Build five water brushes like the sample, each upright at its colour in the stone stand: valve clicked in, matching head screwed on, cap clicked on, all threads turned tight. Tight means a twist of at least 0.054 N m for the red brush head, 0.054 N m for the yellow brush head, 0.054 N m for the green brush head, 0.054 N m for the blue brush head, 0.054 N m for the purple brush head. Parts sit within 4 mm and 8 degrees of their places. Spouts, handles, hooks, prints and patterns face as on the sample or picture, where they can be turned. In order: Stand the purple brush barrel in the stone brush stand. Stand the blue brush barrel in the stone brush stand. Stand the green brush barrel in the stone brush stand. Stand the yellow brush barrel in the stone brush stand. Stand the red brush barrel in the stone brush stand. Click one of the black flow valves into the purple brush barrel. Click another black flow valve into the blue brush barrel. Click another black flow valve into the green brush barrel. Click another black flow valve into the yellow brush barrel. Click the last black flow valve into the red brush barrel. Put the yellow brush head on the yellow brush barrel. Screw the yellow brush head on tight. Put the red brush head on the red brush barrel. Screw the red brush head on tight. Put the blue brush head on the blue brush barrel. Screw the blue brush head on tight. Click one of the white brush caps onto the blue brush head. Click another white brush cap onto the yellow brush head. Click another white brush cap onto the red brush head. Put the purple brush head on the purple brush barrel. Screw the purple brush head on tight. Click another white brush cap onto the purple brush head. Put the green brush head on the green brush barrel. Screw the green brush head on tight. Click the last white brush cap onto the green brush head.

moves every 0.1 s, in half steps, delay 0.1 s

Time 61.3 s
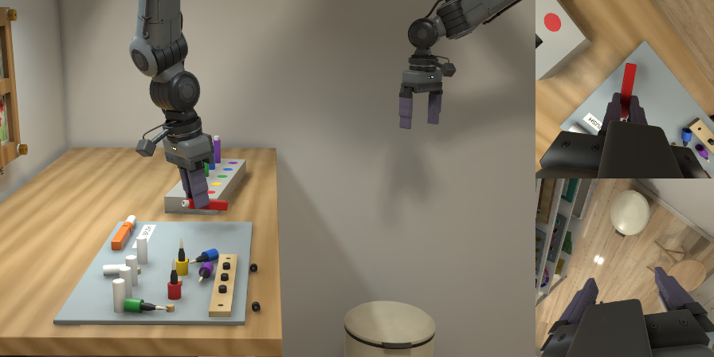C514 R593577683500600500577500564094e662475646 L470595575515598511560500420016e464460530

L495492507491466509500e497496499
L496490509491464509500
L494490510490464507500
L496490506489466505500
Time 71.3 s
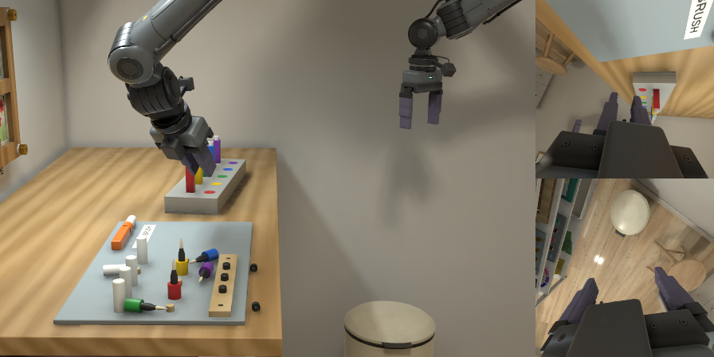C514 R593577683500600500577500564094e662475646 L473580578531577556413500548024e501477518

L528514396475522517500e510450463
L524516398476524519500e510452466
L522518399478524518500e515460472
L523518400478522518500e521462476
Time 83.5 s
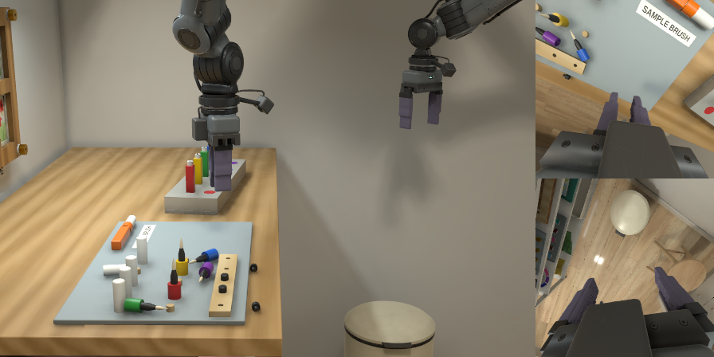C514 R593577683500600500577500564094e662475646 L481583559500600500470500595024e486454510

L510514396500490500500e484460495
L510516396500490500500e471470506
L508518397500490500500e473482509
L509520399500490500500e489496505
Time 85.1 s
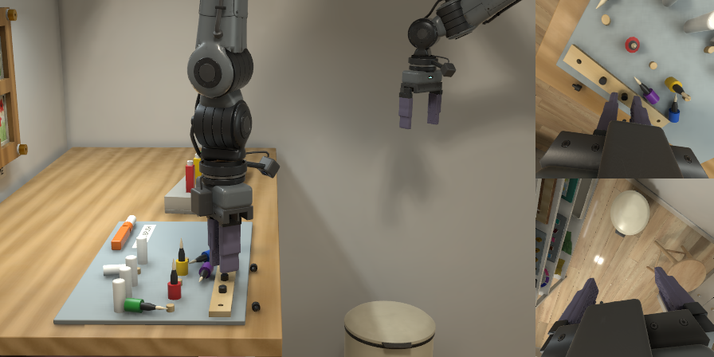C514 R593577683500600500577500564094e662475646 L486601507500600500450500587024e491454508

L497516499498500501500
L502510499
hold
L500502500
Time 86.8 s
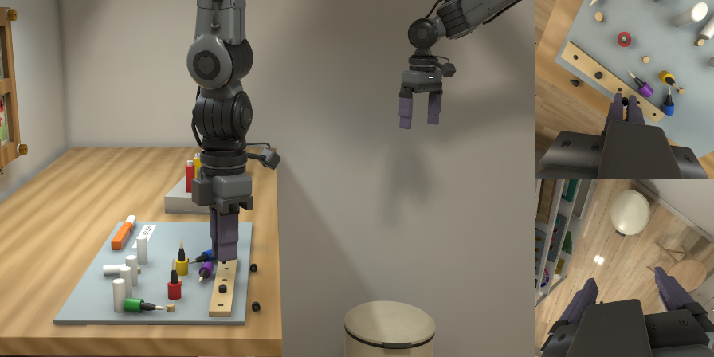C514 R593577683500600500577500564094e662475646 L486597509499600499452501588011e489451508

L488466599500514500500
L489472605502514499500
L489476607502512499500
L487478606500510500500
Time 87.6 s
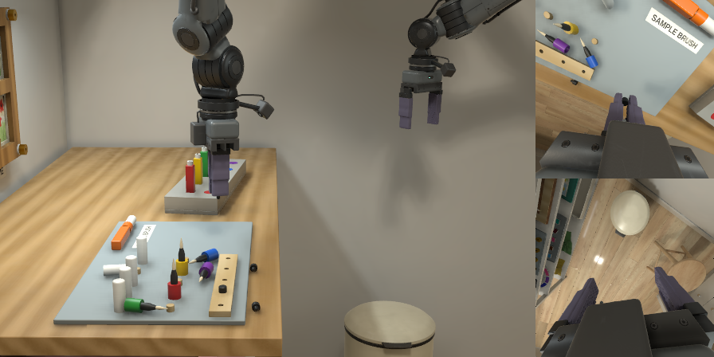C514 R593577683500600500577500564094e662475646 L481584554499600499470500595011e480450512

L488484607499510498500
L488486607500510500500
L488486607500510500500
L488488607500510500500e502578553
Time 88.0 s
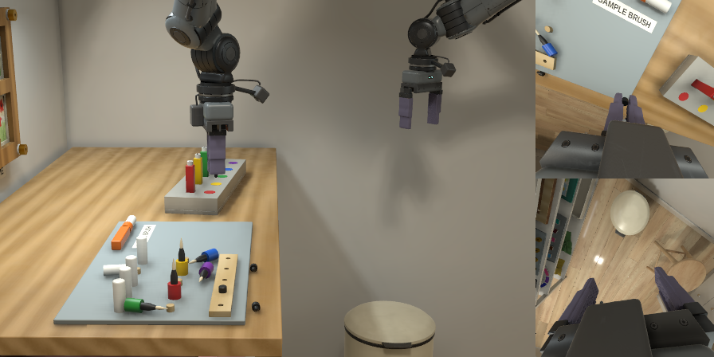C514 R593577683500600500577500564094e662475646 L478580577499600499478501598011e483463517

L488488607500510500500e497578564
L489488607500510500500
L490488608500510500500
L488490607500510500500
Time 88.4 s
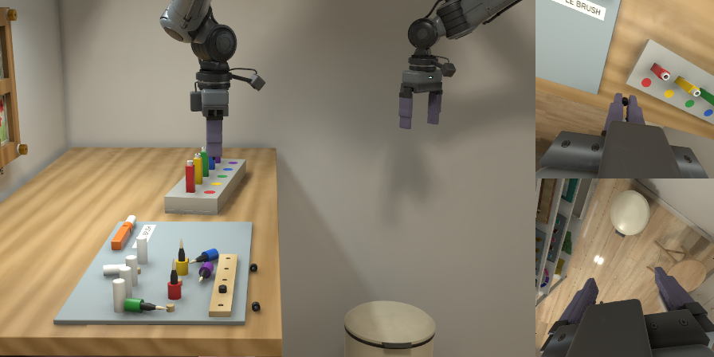C514 R593577683500600500577500564094e662475646 L475577604499600500487500599011e483480530

L488492607500510500500
L489492607500510500500
L490492608500510500500
L489492609500512500500
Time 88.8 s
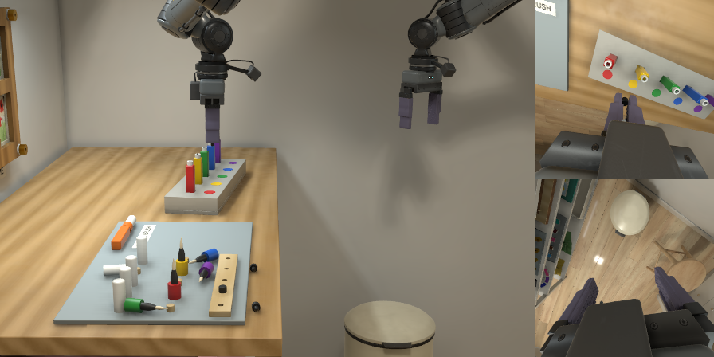C514 R593577683500600500577500564094e662475646 L473575628499600500494500600011e481493552

L488494607500512500500
L488496607500512500500
L489500605500514500500
L488506596500516500500
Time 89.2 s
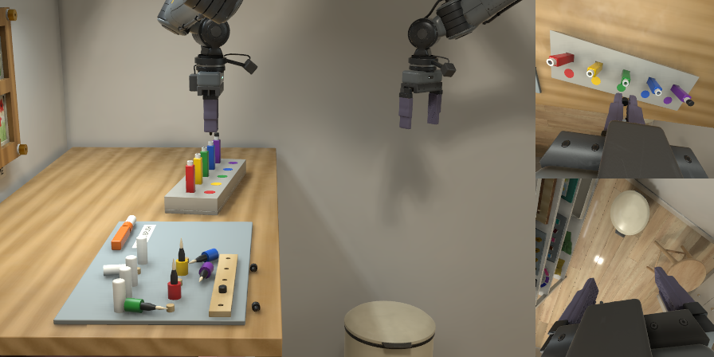C514 R593577683500600500577500564094e662475646 L470574652499600500504500600011e479498577

L493514578500516500500
L496520545
L500524513
L500516496
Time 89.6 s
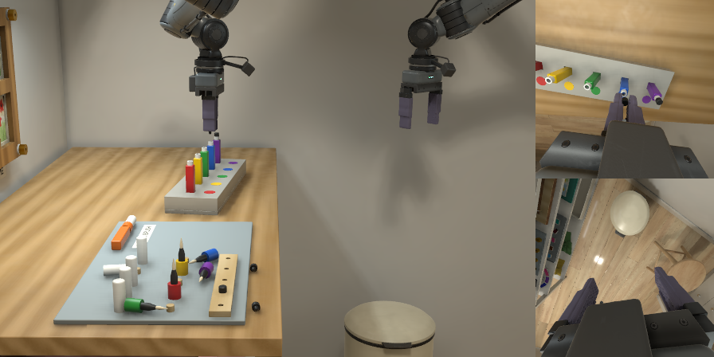C514 R593577683500600500577500564094e662475646 L469577666499600499513501599011e477496593

hold
L498500501
L500500500500502500500
L500500500
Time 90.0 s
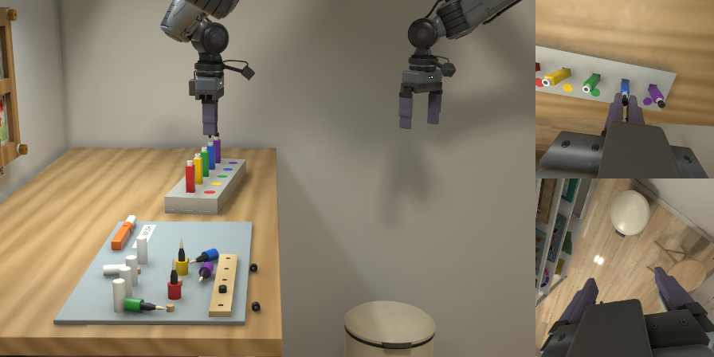C514 R593577683500600500577500564094e662475646 L469579666499600500513501599011e478497592

hold
hold
L502506499
L502512499502498499500
L502514499
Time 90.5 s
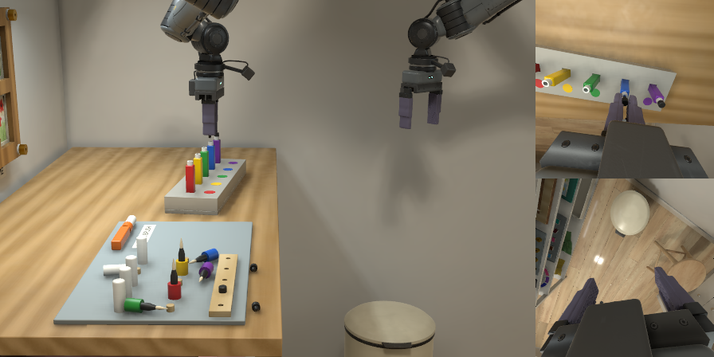C514 R593577683500600500577500564094e662475646 L469579666499600500513501599011e477496592

L500516500
L502518499
L503520496
L504528491
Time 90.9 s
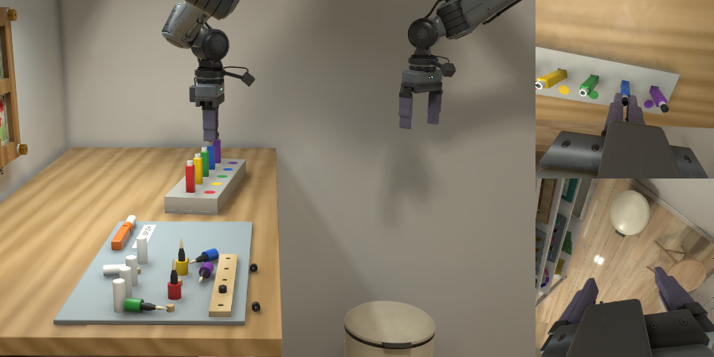C514 R593577683500600500577500564094e662475646 L469583666499600500513500599011e478497592

L509536486
L510532488
L512530487497500499500
L507518492
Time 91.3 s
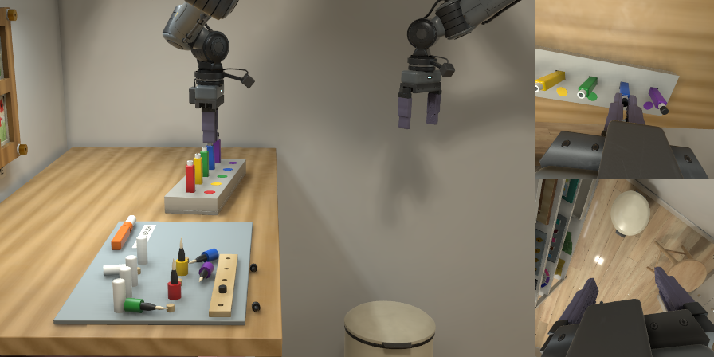C514 R593577683499600500577500564094e662475646 L468583666499600501513499599011e478497591

L504502495e494496505
L502492499
L500484500
L501486502
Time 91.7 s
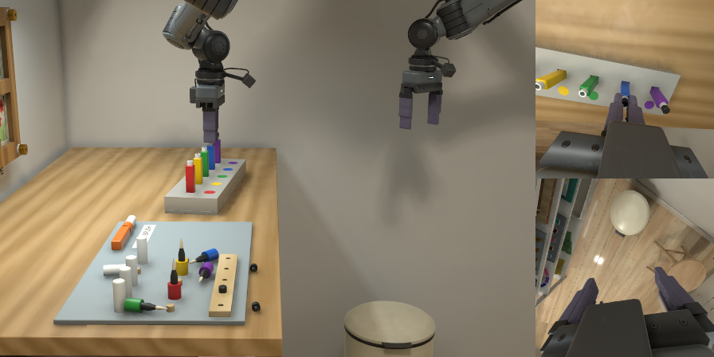C514 R593577683500600500577500564094e662475646 L469583666499600500513500599011e477497591

hold
hold
L500508500
L500514500500500500513
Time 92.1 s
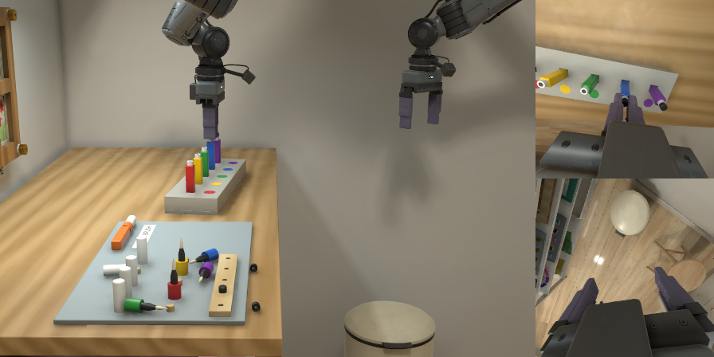C514 R593577683500600500577500564094e662475646 L469581666499600500513500599011e477496592

hold
hold
hold
hold
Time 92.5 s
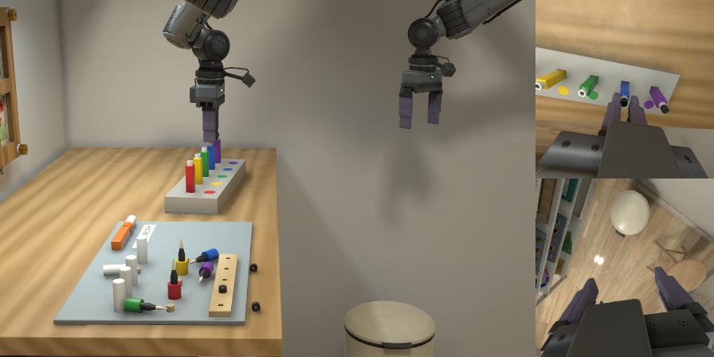C514 R593577683500600500577500564094e662475646 L469583666499600500513500599016e477496592

hold
L500498500
L500482500
L501466493500502500500
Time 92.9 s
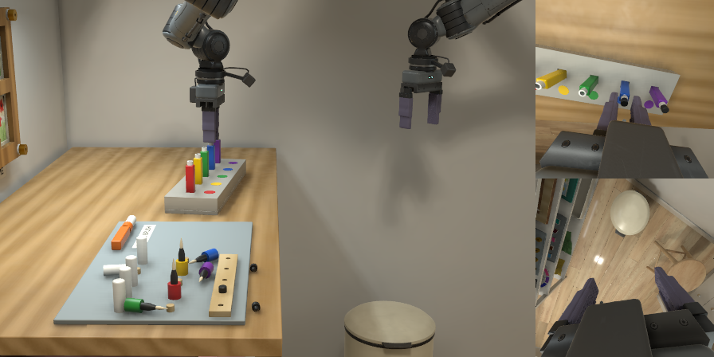C514 R593577683500600500577500564094e662475646 L469583666499600500513500599024e477496592

L503468462500512500500
L506478427500520500500
L510490401499522498500
L511496393499520498500
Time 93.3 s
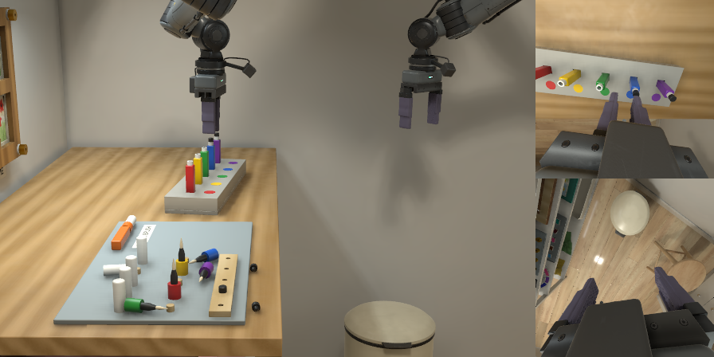C514 R593577683500600500577500564094e662475646 L470576658499600501521500598024e477497584

L510500392500518500500
L511502391500516500500
L511504391499514498500
L510506392499514498500
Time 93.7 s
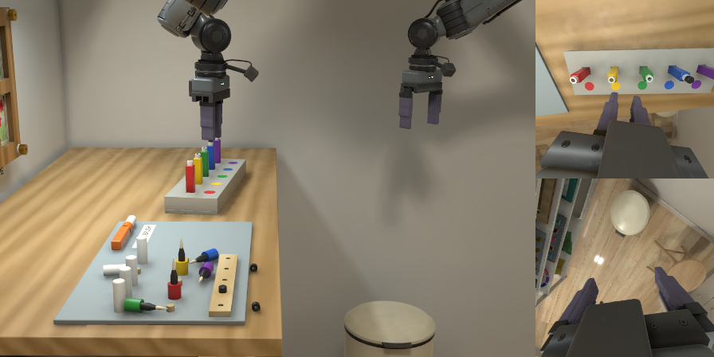C514 R593577683500600500577500564094e662475646 L472576634499600501534500594024e476493560

L510506392500514500500
L511506391500514500500
L511508391500514500500e492426414
L510508392500514500500
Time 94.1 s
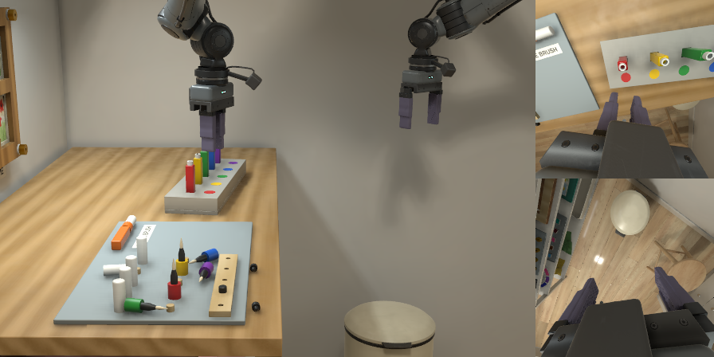C514 R593577683500600500577500564094e662475646 L474577610500600500544500590024e476482538

L510508392500514500500
L510508392500514500500
L511508393500512500500
L510510392500512500500
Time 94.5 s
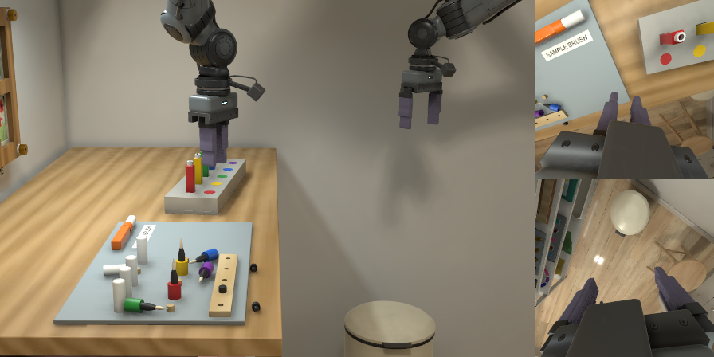C514 R593577683500600500577500564094e662475646 L477579586499600500554500584024e474464523

L512510393500514500500
L510510392500514500500
L510512392500514500500
L510512392500514500500
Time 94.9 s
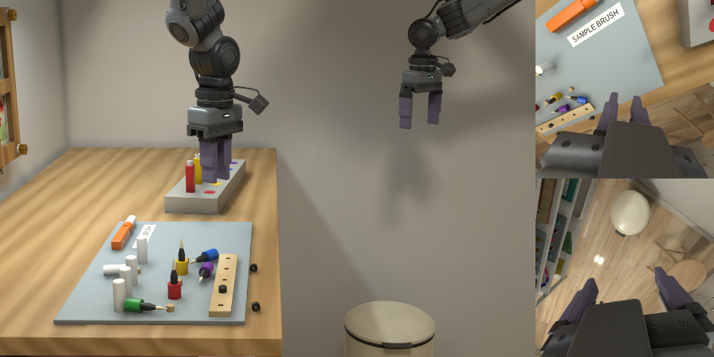C514 R593577683500600500577500564094e662475646 L479581562500600500562500578024e472449516

L511514393500512500500
L512514393500512500500
L512516393500514500500
L511516393500516500500
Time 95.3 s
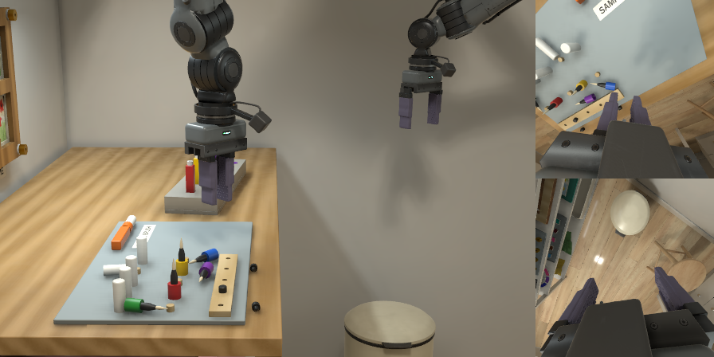C514 R593577683500600500577500564094e662475646 L481584538500600500570500572024e472442515

L511518393500516500500
L511520393500516500500
L511524395500516500500
L510528401500518500500
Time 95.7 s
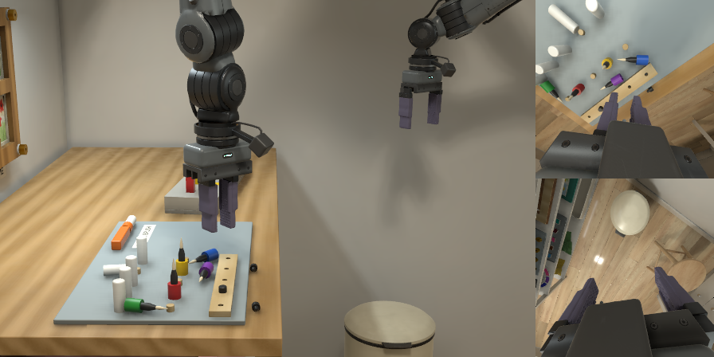C514 R593577683500600500577500564094e662475646 L484588514500600500578500562024e475443513

L508532419500518500500
L508532444500516500500
L502520474498510501500
L501506493
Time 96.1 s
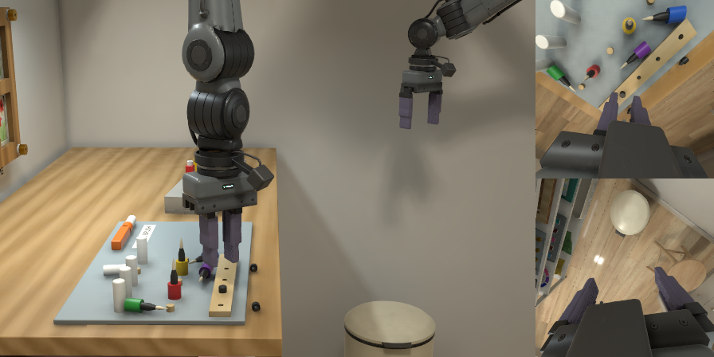C514 R593577683500600500577500564094e662475646 L486595496500600501586499551024e482451511

hold
hold
L502520499
L502538499
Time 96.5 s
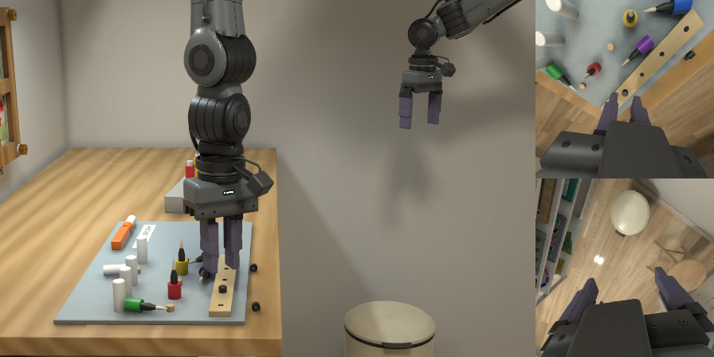C514 R593577683500600500577500564094e662475646 L486596495500600500587500550024e482452511

L504538503
L502526499
L499516498
L500510500
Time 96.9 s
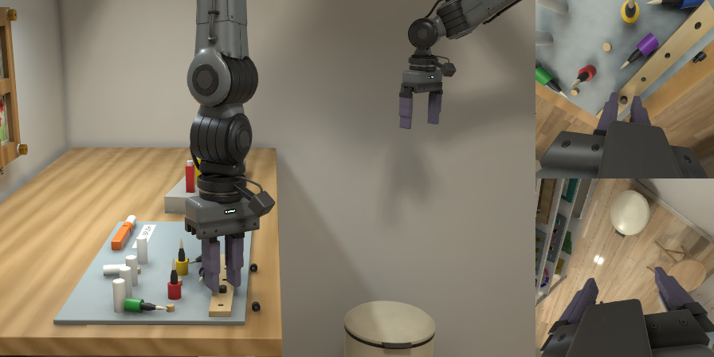C514 R593577683500600500577500564094e662475646 L486602495500600500586500550024e487459512

hold
L500500500
L499500498500500500476
hold
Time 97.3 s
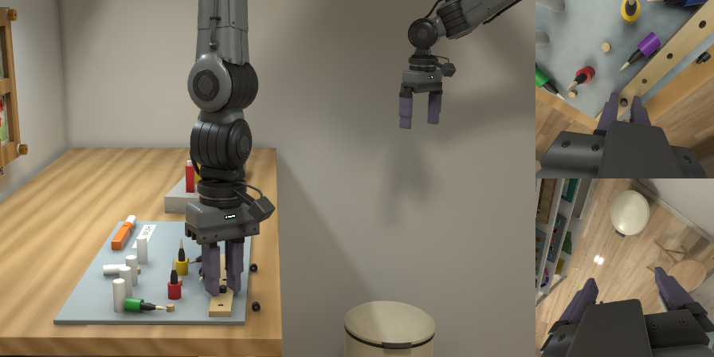C514 R593577683500600500577500564094e662475646 L486604495500600500587500550024e487460512

hold
hold
hold
hold
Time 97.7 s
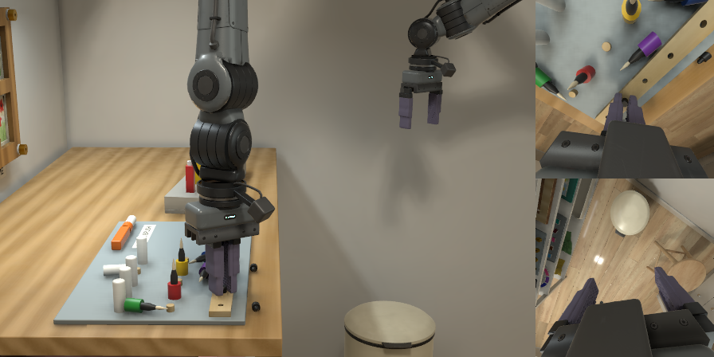C514 R593577683500600500577500564094e662475646 L486604495500600500587500550011e487460512

hold
hold
L500480500
L500460504500498500500
L495450525500488500500
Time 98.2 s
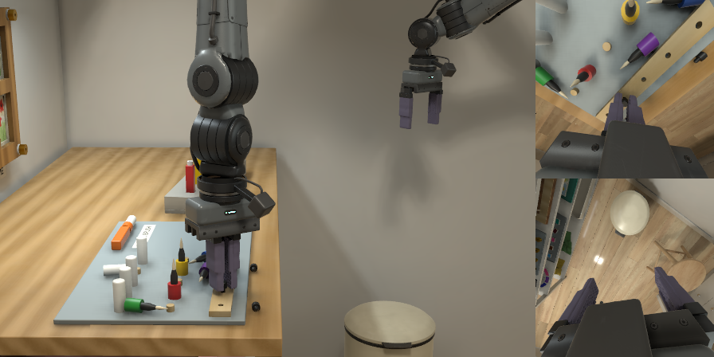C514 R594577683500600500577500564094e662475646 L486601495500600500586500550011e486459512

L492452556502476499500
L490458581502474499500
L488466596500476500500
L488472603500476500500
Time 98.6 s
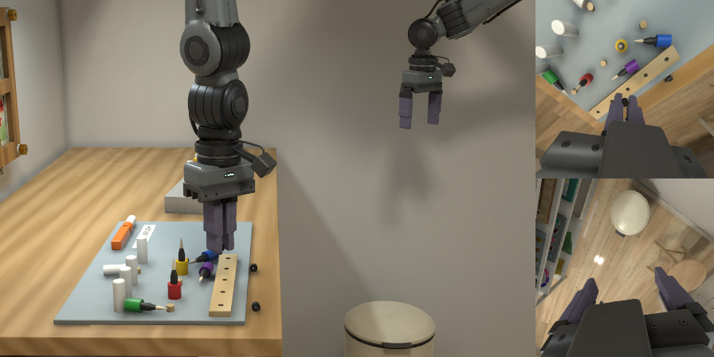C514 R593577683500600500577500564094e662475646 L484591509500600500577500564011e478447512

L487476606500478500500
L486478604502480499500
L486480604502480499500
L488482603500480500500
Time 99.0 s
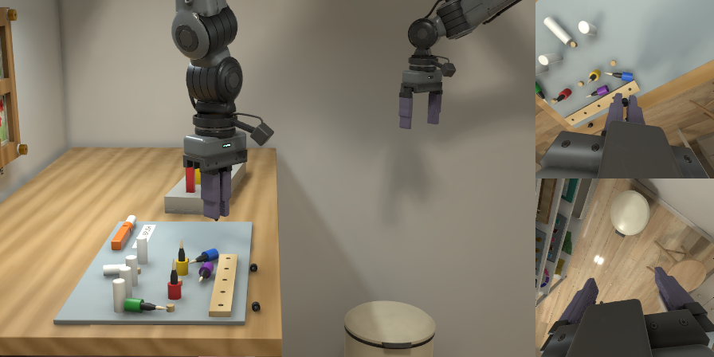C514 R593577683500600500577500564094e662475646 L481586532500600500565500576011e473442514

L487482606500480500500
L488482607500482500500
L487484606500482500500
L487486606500480500500
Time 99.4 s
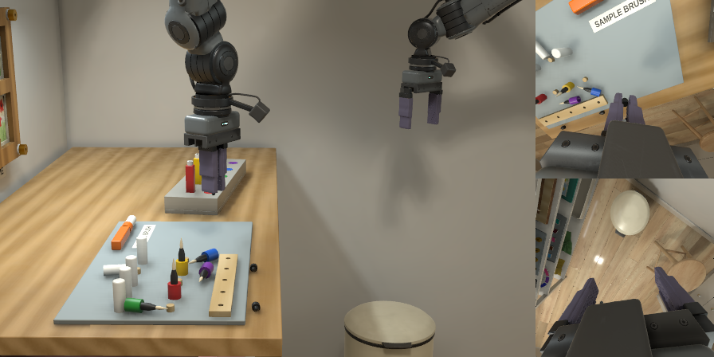C514 R593577683500600500577500564094e662475646 L478582555500600500554500584011e472445515

L487486606500482500500e503552519
L485488607500482500500
L485488607500482500500
L489488605499482498500
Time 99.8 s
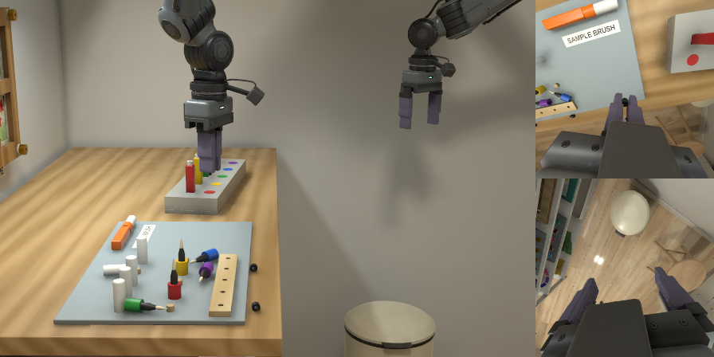C514 R593577683500600500577500564094e662475646 L475579579499600500541500591011e473456519

L487490606500480500500
L487490606500480500500
L489490605500482500500
L487492606500480500500
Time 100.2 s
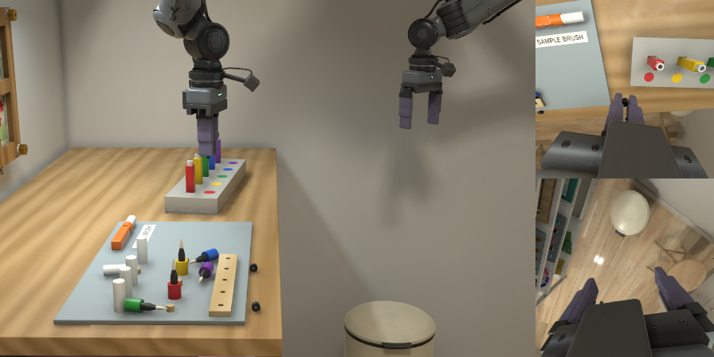C514 R593577683500600500577500564094e662475646 L472576602500600500527500596011e475474530

L485494607500480500500
L487494606500480500500
L487494606500478500500e493544605
L487498606500476500500
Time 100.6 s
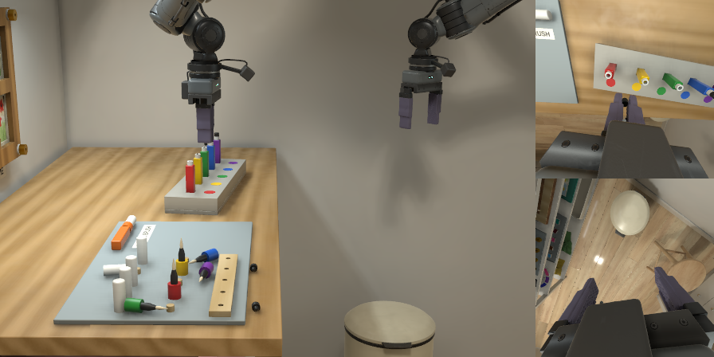C514 R593577683500600500577500564094e662475646 L469575626500600501511499599011e476489550

L486500604500474500500
L490506586500474500500
L494514564500476500500
L497522533500484500500
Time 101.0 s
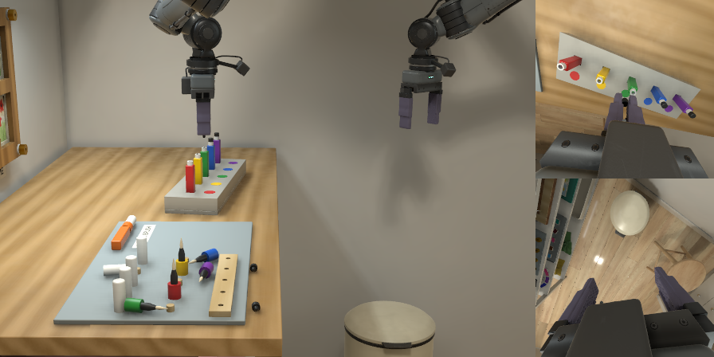C514 R593577683500600500577500564094e662475646 L467575645500600500494500600011e475495572

L497524508
L499514498
hold
L500500500
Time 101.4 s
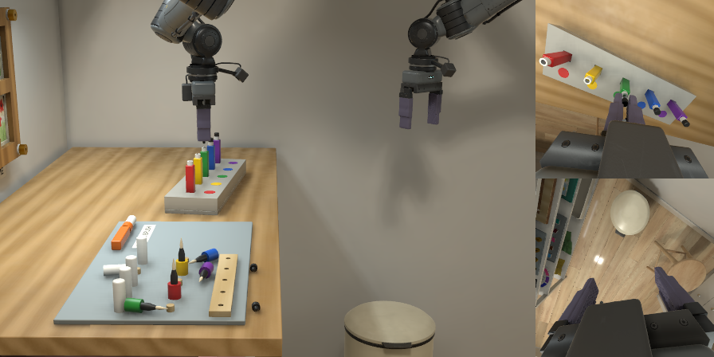C514 R593577683500600500577500564094e662475646 L466579649500600500487500599011e476496576

hold
L499502498
L500506500
L500512500
L500514500
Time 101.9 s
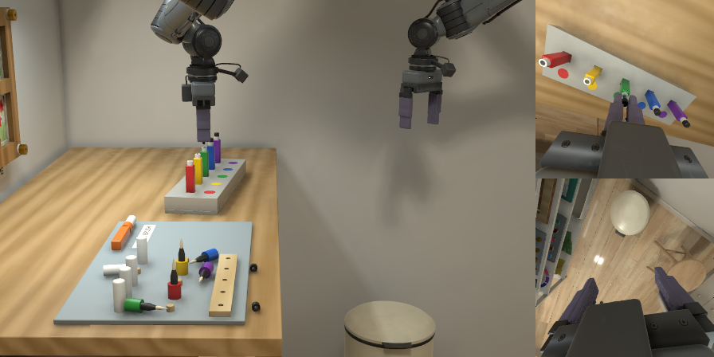C514 R593577683500600500577500564094e662475646 L466580649500600500487500599011e476496576

L502516499
L504518498
L504520495
L504526491498500501500
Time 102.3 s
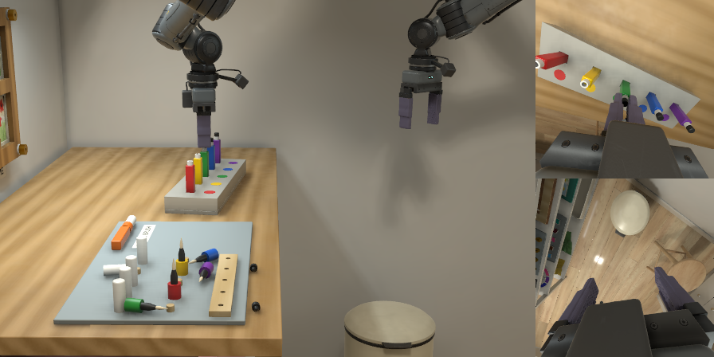C514 R593577683500600500577500564094e662475646 L466583649500600500487500599011e477496576

L510534488
L512534487
L510532488
L507518492
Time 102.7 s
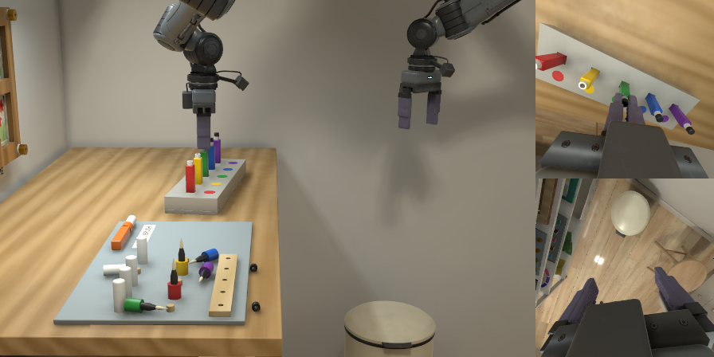C514 R593577683499600500577500564094e662475646 L466583649499600501487499599011e477496575

L504504495
L502494499
L498486501
L498486501
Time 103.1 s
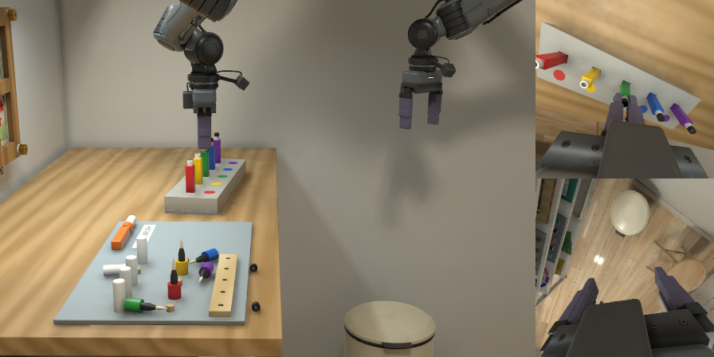C514 R593577683500600500577500564094e662475646 L467583649499600500487500599011e477497576

hold
hold
hold
L500508500
